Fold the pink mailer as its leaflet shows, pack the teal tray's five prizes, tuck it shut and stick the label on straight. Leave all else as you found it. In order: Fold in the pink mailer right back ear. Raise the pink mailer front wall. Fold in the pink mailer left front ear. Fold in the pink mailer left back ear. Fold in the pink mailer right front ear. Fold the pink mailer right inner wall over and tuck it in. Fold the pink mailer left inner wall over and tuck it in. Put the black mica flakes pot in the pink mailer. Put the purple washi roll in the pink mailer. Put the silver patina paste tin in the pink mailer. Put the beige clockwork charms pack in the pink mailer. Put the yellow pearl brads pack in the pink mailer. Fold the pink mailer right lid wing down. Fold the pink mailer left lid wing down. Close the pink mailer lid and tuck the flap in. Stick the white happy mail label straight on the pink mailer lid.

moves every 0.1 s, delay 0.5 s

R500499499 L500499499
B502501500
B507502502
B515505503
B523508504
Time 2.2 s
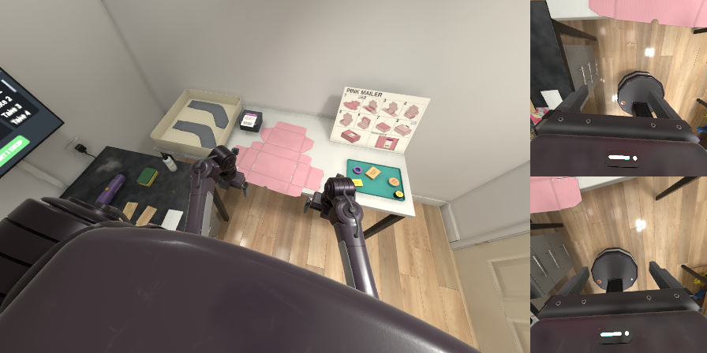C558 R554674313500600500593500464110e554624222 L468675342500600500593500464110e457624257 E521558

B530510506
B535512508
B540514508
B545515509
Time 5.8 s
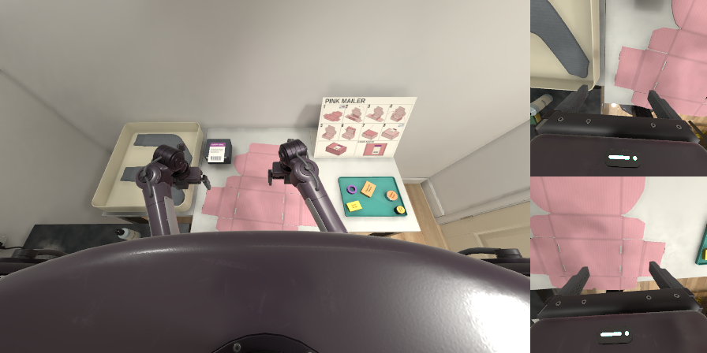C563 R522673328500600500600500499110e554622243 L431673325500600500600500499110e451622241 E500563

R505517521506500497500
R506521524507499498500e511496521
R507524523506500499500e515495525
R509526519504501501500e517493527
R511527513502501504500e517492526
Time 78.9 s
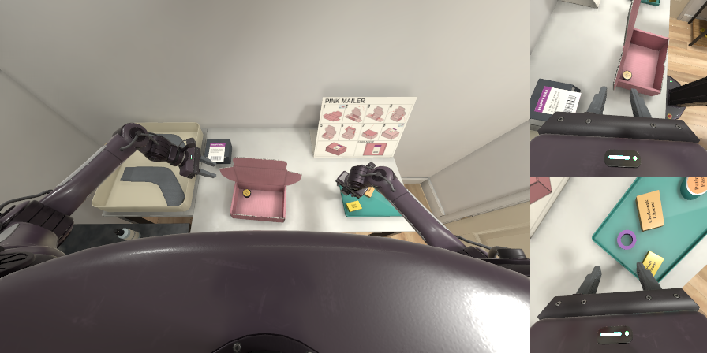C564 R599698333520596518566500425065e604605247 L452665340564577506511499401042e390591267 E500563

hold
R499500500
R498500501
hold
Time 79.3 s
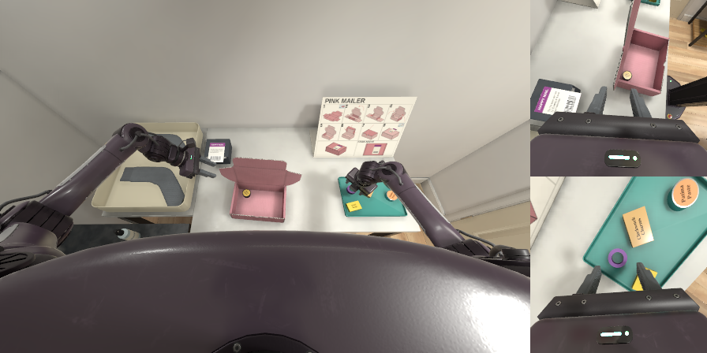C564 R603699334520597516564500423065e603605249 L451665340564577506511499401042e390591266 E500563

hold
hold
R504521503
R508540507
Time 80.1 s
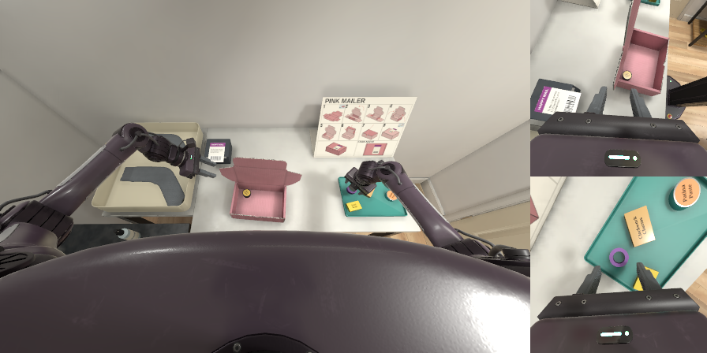C563 R603702335520597516564500423065e602606251 L452665340564577506511499401042e390591267 E500563

hold
R500499499500501500460
R500499499500501500460
R500499499500500500460
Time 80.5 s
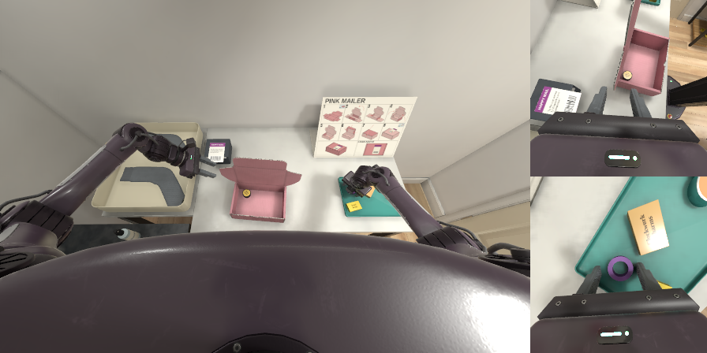C564 R605712337520597516564500423064e598607255 L452666340564577506511499401042e390591266 E500563

hold
R500499499500500500460
R500499499500500500460
R500499499501500500490
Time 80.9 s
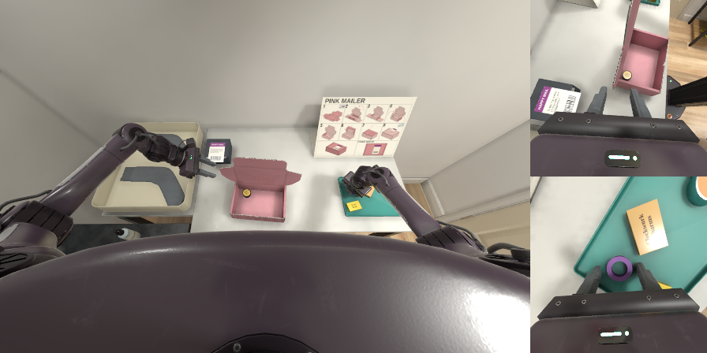C564 R605712337520597516563500423065e597607256 L451665340564577506511499401042e390591266 E500563

R500499499501500500490
R500499499500500500490
hold
hold
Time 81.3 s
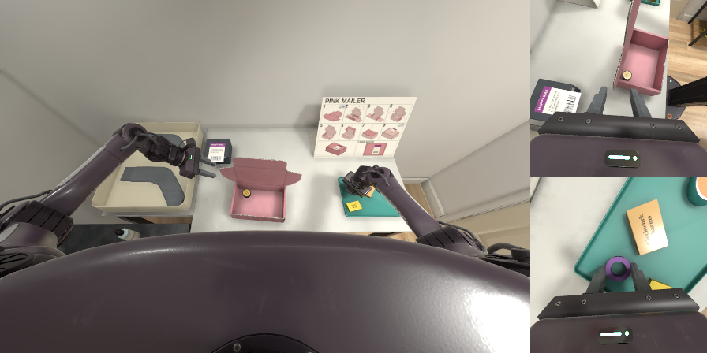C564 R605712337520597516563500423043e597607256 L452665340564577506511499401042e390591266 E500563

hold
hold
hold
hold
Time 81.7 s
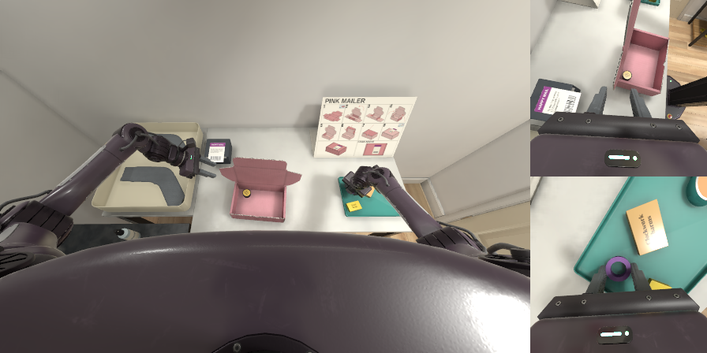C564 R605712337520597516563500423043e597607256 L451665340564577506511499401042e390591266 E500563

hold
hold
R500500498
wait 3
R497479498502499498500
R491460496503498496500e518492481
R475462490503494496500e516492480
R456475483503489498500e509496482
R443482479502486498500e505499484
R438485478502485498500e503500490
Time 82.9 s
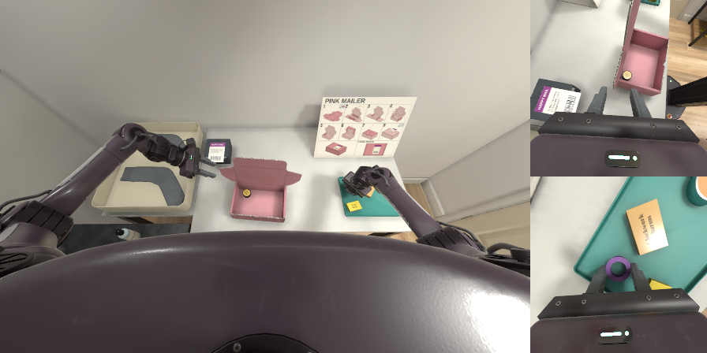C564 R604709336521596518564500423043e599607253 L452666340564577506511499401042e390591266 E500563

R437486478502484499500e501500495
R438486479502484499500e499501499
R437488481501485499500e494504506
R437490484501486499500
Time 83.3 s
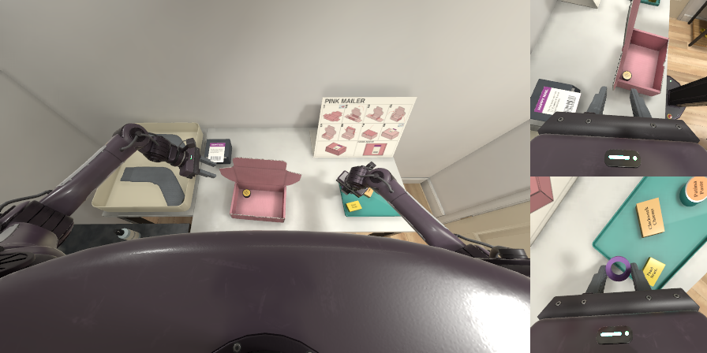C563 R591697332522595524572501431043e604605246 L451666340564577506511499401042e390591267 E500563

R437493491501487500500
R437496497500488500500
R435498502499489501500
R435500504499489501500
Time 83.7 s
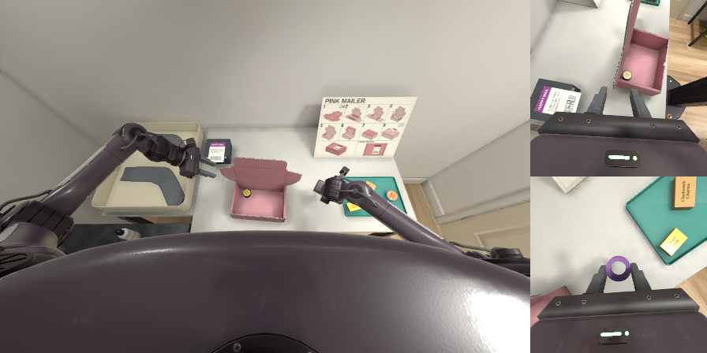C563 R560690322517593532588500452043e605605243 L452665340564577506511499401042e390591267 E500563

R436501505499490501500e460512528
R437501505499490501500
R441503505499490500500
R448508505498492501500
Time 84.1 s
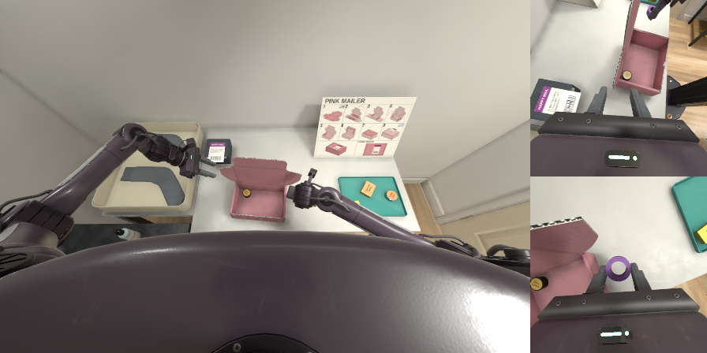C563 R532688321511593534595500469043e595611251 L452666340564577506511499401042e391591267 E500563

R465519508497495501500
R483532509496497501500
R496540510495498502500
R502541510495499502500
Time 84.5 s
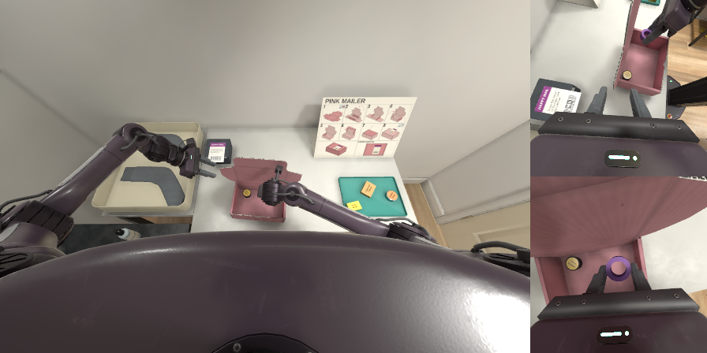C564 R504690324506594534599499484043e577615263 L452666340564577506511499401042e391591266 E500563

R503531508497500501500
R502518504499500500514
R502507501500500500507
hold
